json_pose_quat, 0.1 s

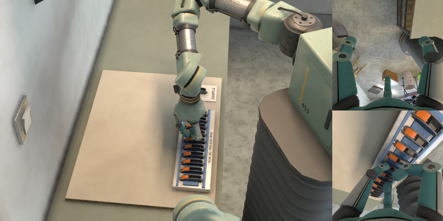R 320 -294 881, 0 0 -100, -91 41 0, 12, tips 0 -4 150, 16 10 109, -16 10 108. L 523 292 1105, 0 0 -100, 0 -100 0, 142, tips 0 82 147, 71 -41 147, -71 -41 147. Base. Camera 722 749 2113, -21 -67 -71, -95 31 -1
{"right": {"position": [0.320, -0.294, 0.881], "rotation": [0.000, -0.544, 0.839, 0.000], "gripper": 0.012, "thumb": [0.000, -0.004, 0.150], "index": [0.016, 0.010, 0.109], "middle": [-0.016, 0.010, 0.108]}, "left": {"position": [0.523, 0.292, 1.105], "rotation": [0.000, 1.000, 0.000, -0.001], "gripper": 0.142, "thumb": [0.000, 0.082, 0.147], "index": [0.071, -0.041, 0.147], "middle": [-0.071, -0.041, 0.147]}, "base": [0.000, 0.000, 0.000]}

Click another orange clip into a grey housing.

{"right": {"position": [0.313, -0.309, 0.882], "gripper": 0.010, "thumb": [0.000, 0.000, 0.147], "index": [0.016, 0.009, 0.109], "middle": [-0.016, 0.010, 0.109]}, "left": {"position": [0.522, 0.292, 1.105]}}
